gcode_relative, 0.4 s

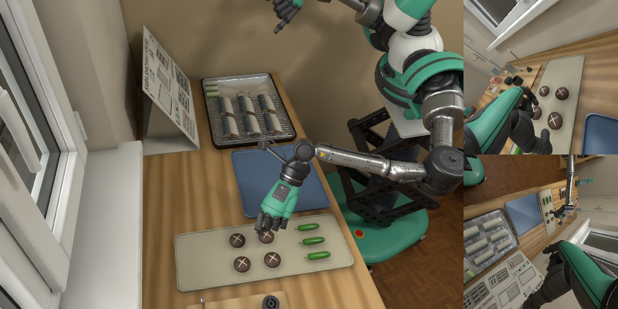R 535 33 419, 70 -22 -69, -16 88 -44, 72, tips 15 -12 123, 15 105 124, 6 43 74, -10 40 66, -21 40 59. L 563 523 72, 2 1 -100, -59 -81 -2, 34, tips 16 -13 110, 15 -80 110, 6 -44 74, -10 -40 66, -21 -39 60. Base. Camera 669 1104 890, -1 -72 -70, -100 1 0

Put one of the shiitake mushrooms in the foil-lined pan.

T2 G91 G1 X1.7 Y-1.1 Z-13.5 A0.0 B0.0 C0.0 S34.0
